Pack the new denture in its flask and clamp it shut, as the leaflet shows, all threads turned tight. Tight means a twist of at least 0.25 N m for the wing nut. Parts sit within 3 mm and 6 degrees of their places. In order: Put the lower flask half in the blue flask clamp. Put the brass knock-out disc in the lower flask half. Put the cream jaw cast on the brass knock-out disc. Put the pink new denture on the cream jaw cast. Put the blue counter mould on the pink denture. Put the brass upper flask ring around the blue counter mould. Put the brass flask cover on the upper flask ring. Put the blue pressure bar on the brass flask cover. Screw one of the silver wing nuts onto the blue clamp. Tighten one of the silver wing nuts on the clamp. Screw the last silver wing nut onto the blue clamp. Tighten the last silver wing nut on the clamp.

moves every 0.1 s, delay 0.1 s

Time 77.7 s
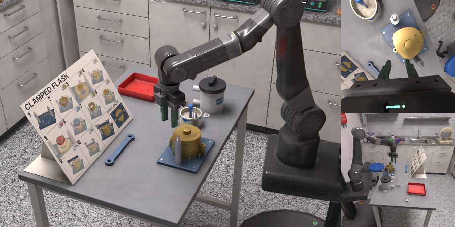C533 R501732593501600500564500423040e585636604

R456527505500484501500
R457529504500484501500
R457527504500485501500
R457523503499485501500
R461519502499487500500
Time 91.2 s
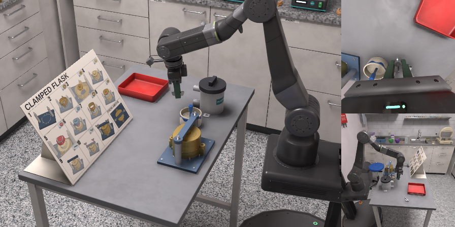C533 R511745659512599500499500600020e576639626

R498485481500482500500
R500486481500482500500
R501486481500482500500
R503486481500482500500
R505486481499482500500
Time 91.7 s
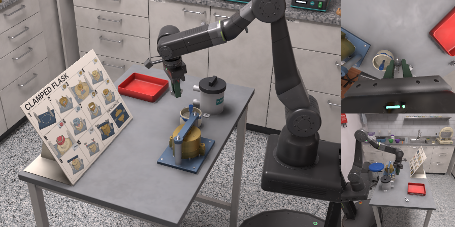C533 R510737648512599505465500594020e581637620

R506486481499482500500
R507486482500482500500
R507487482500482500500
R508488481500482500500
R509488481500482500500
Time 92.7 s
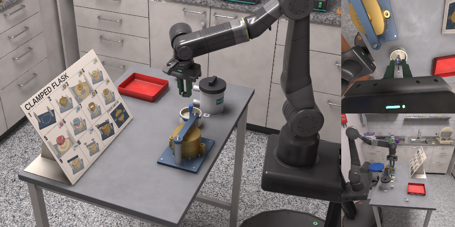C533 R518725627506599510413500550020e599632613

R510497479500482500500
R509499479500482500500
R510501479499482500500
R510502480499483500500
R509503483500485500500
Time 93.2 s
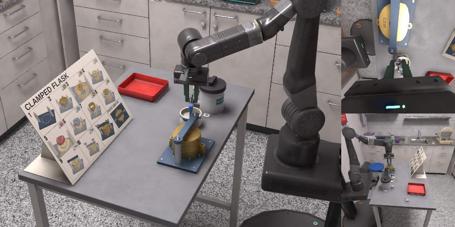C533 R523724616502599512402500517020e606631612

R507504486500487500500
R504508491499491500500
R502511496499496500500
R501508499500499500500
hold
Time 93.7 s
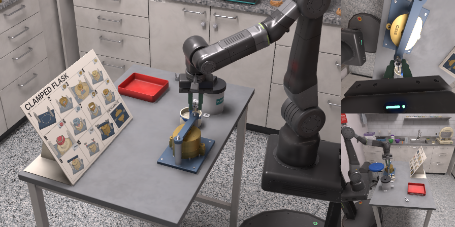C533 R526729610500599512400500500020e608630612

hold
R500500501
hold
R500502500
R500505500500499500500
R500508500
R501508501
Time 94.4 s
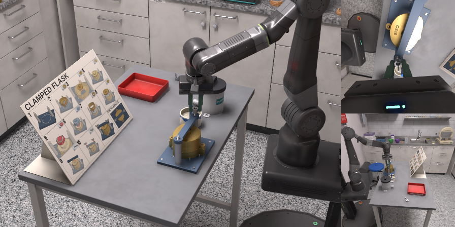C533 R526730610500599512400500500020e608630611

R501505501
hold
hold
hold
R500502500500508500500
R501502500500517500500
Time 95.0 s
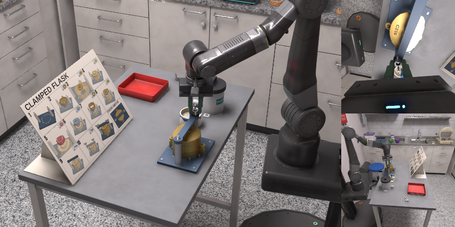C533 R526732611500599512400500500020e607631611

R501502500500520500500
R501502500500519500500
R501502500500519500500
R500502499500520500500
R500502499500520500500
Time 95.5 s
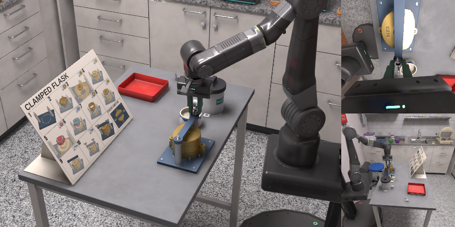C533 R526732611504599511405500532020e605631611

R500502499500520500500
R500502500500520500500
R500502500500520501500
R500502500500520501500
R500502500500519500500
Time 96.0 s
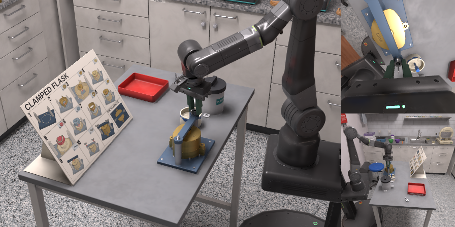C533 R526732611508599510423500564020e603631610

R500502500500519500500
R500502500500519500528
R500502500500512500500
hold
hold
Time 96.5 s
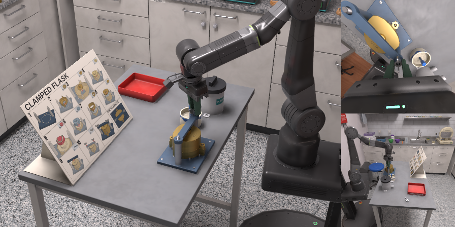C533 R526732611511599507447500585020e602631610

hold
R501500500
R501499500499500501500
R500499500496500506500
R498500500494500510500
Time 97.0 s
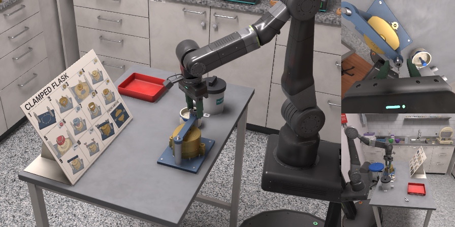C533 R526733610510599506447500585048e602631611

R489501500495498508500
R478503501498497503500
R475503507500496500500
R480501515500496500500
R492499520500496501500
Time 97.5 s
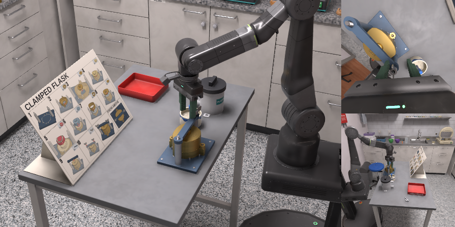C533 R518734611501600500444500583048e600632611

R503499522500496501500
R512500520500495500500
R517500515500495500500
R521499506501496500500
R523499496501496500500
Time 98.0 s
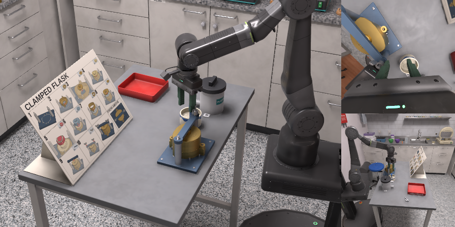C533 R519734621500600500437500578048e601631613

R518499485500495500500
R510500478500495500500
R499500477500496500500
R488500480499496500500
R480500485499495500500
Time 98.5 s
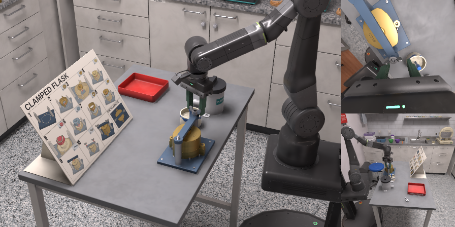C533 R526734614500600501432499573048e607630613

R477500490500496500500
R477500502500496500500
R481499513500496500500
R492499520500496500500
R504500522500496500500
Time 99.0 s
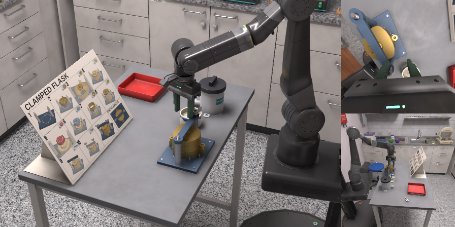C533 R515734612500600500426500567048e597632611

R513500521500496500500
R517499517500495500500
R521499506500495500500
R522499495500496500500
R517500484500496500500
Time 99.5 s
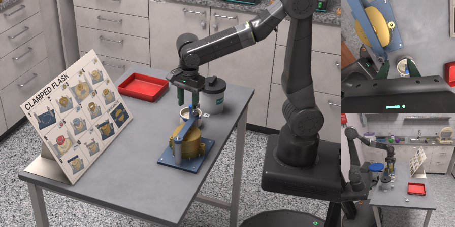C533 R521734620500600500420500561048e602631613

R509500478500495500500
R499499476500495500500
R490499478500496500500
R482500484500496500500
R477500492500496500500
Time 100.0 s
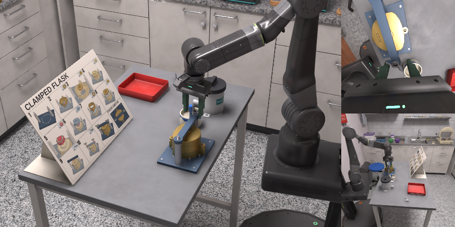C533 R523733610500600501416500554048e605631612

R478500504499496500500
R482500514499496500500
R492499520500496500500
R503500522500496500500
R512499521500495501500
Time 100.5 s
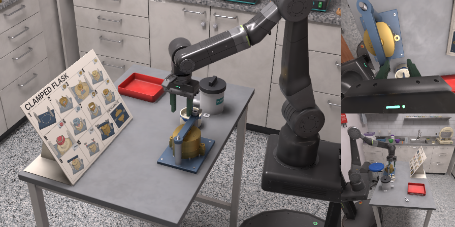C533 R514734613501600500412501547048e596632611

R517499517500495501500
R521499506500496500500
R523500495501496500500
R516500484501495500500
R508499477500495500500
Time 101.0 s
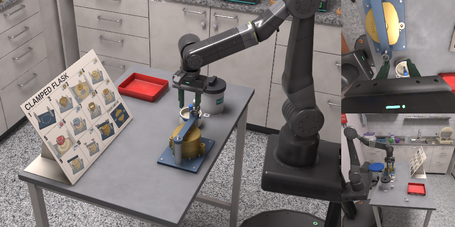C533 R522734618500600500408500540047e604631613

R499499475500496499500
R492500477500496500500
R483500484500496500500
R478500494499496500500
R478500506499496500500
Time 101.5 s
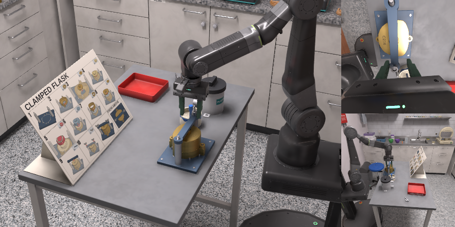C533 R520734607500600501405500532048e602631611

R483500515500496500500
R492499520500495500500
R501499522500495501500
R511499520500496501500
R518500516500496500500
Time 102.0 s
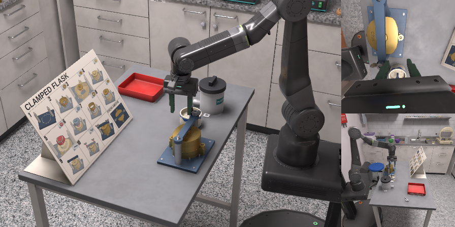C533 R514734614500600500403500524048e596632611

R522500506500495500500
R523499495501495500500
R517499484501496500500
R509499478500496500500
R507500484
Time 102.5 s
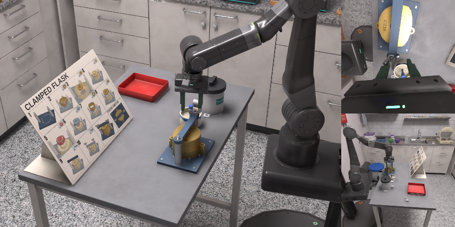C533 R523734615500600500401500516047e605631612

R507500493500495500500
R505499499500477500500
R503499500500461500500
R501500500500471500500
R500500500500489500500
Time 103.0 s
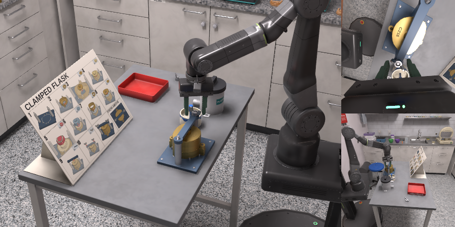C533 R526733610500600500401500483048e607630612

hold
R500500500500500500460
R501500500500500500460
R501500500500500500460
hold
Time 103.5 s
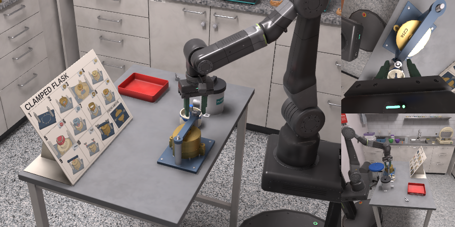C533 R526734610500600500404500473042e607631612

R500499501500500500469
hold
hold
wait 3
R500499501500522500500
R500499501500543500500
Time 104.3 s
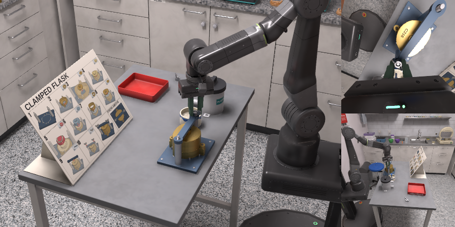C533 R526734610500600500403500477019e607631612

R500499501500551500500
R501499501500552500500
R501499501500552500500
R501499501500550500500
R501499501500539500500
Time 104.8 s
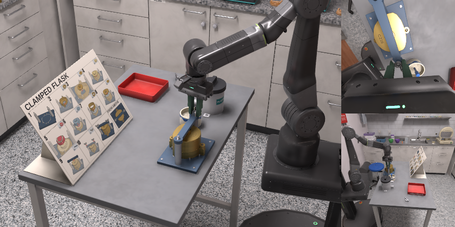C533 R525734610500600501424500565019e607631612

R501499500500526500500
R501499500499514500500
hold
hold
R501499500500507500500
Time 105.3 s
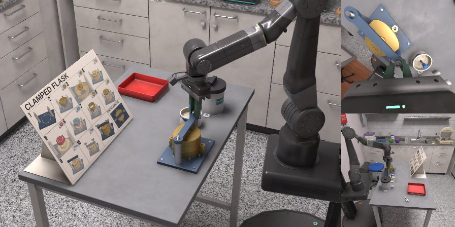C533 R526734610500600500449500586020e607631612

R501499500500511500500
R501499500500509500500
hold
hold
R501499500500502500520
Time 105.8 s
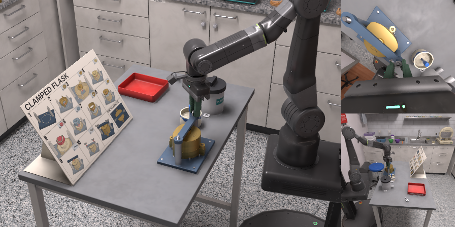C533 R526734610500600500457500590020e607631612

hold
hold
hold
R500498500
R500486500
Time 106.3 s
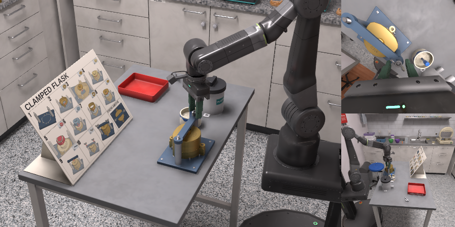C533 R526733610500600500458500591040e607630612

R500474503500499500500
R499473519500493500500
R496479536500486500500
R494486546500483500500
R494490549500482500500
